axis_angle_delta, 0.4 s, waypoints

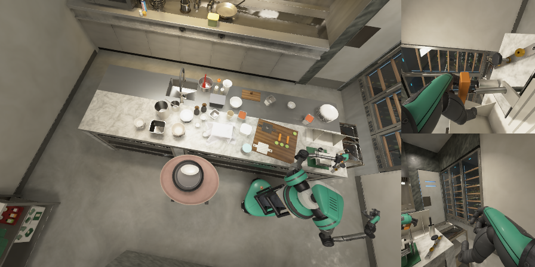R 457 -355 320, 51 66 -55, 84 -25 48, 27, tips 17 18 107, 16 76 108, 6 44 74, -10 40 66, -22 39 60. L 717 113 211, 61 39 -69, -66 74 -16, 38, tips 15 -20 124, 24 -73 125, 6 -74 125, -10 -40 66, -21 -39 59. Base. Camera -923 496 1925, 22 30 -93, 87 -48 5

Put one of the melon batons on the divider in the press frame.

right position: 0.0 0.0 0.0; gripper: 2.7; thumb: 0.1 0.0 0.0; index: 0.0 0.0 0.0; middle: 0.0 0.0 0.0; ring: 0.0 0.0 0.0; little: 0.0 0.0 0.0
left position: -2.0 -1.6 0.8; rotation: -0.65 0.73 -0.22 26.2; gripper: 3.8; thumb: 0.1 0.0 0.0; index: 0.0 0.0 0.0; middle: 0.0 0.0 0.0; ring: 0.0 0.0 0.0; little: 0.0 0.0 0.0
base: 0.0 0.0 0.0
